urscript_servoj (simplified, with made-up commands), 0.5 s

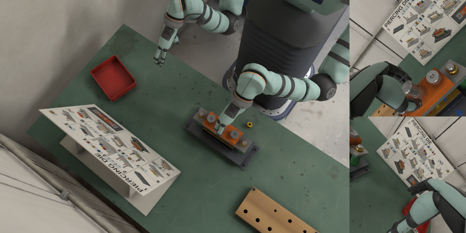R joints 52 -12 26 119 47 -155 45, 513 -226 190, 0 0 -100, 100 0 0, 81, tips 13 -10 103, 18 89 104, 3 90 105. L joints 59 13 -22 90 49 -118 77, 604 63 158, 7 0 -100, -100 0 -7, 39, tips 13 -14 104, 18 -65 105, 4 -65 105. Torso joints 244. Base. Camera 957 218 1303, -23 -25 -94, -60 79 -6
right: servoj([0.8994, -0.2039, 0.4524, 2.0701, 0.8129, -2.7029, 0.7940])
right: rq_move(0)
right: set_thumb([0.013, -0.010, 0.103])
right: set_index([0.018, 0.089, 0.104])
right: set_middle([0.003, 0.090, 0.105])
left: servoj([1.0231, 0.2273, -0.3911, 1.5750, 0.8631, -2.0513, 1.3394])
left: rq_move(132)
left: set_thumb([0.013, -0.014, 0.104])
left: set_index([0.018, -0.065, 0.105])
left: set_middle([0.004, -0.065, 0.105])
set_torso([0.244])
set_base([0.000, 0.000, 0.0000])

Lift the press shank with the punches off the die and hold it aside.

left: servoj([1.0200, 0.2275, -0.3946, 1.5727, 0.8577, -2.0422, 1.3374])
left: rq_move(163)
left: set_thumb([0.013, -0.019, 0.104])
left: set_index([0.018, -0.060, 0.105])
left: set_middle([0.004, -0.061, 0.105])
